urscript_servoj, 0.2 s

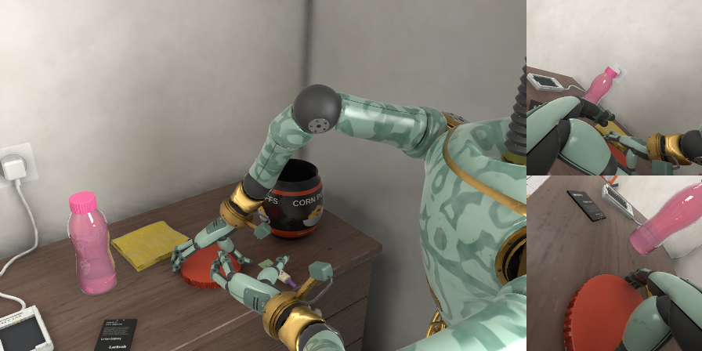R joints 113 -12 -24 97 -53 31 61, 470 -211 5, -4 0 -100, 99 10 -4, 81, tips 13 -31 89, 18 110 90, 3 111 91. L joints 87 30 54 114 -53 44 41, 389 -71 140, -4 -100 -9, -100 4 0, 81, tips 13 11 103, 17 -87 105, 3 -90 105. Torso joints 472. Camera 363 538 599, 1 -89 -46, -100 -1 0
servoj([1.9731, -0.2042, -0.4205, 1.6852, -0.9191, 0.5484, 1.0596]) # right
rq_move(0) # right
set_thumb([0.013, -0.031, 0.089]) # right
set_index([0.018, 0.110, 0.090]) # right
set_middle([0.003, 0.111, 0.091]) # right
servoj([1.5112, 0.5235, 0.9472, 1.9943, -0.9229, 0.7713, 0.7105]) # left
rq_move(0) # left
set_thumb([0.013, 0.011, 0.103]) # left
set_index([0.017, -0.087, 0.105]) # left
set_middle([0.003, -0.090, 0.105]) # left
set_torso([0.472])

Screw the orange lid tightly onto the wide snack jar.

servoj([1.9634, -0.2049, -0.4224, 1.6802, -0.9086, 0.5507, 1.0532]) # right
set_middle([0.003, 0.110, 0.091]) # right
set_thumb([0.013, 0.011, 0.104]) # left
set_index([0.017, -0.089, 0.105]) # left
